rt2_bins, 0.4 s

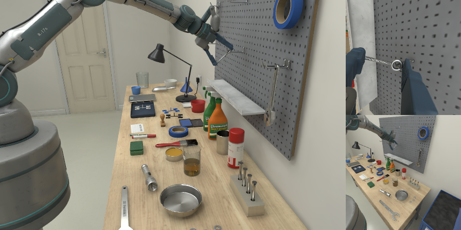R 844 -366 500, 70 -48 -53, 22 -56 80, 82. Camera -217 -880 644, 73 58 -37, 61 -79 -3

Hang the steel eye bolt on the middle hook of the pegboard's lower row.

0 135 126 126 81 150 144 51
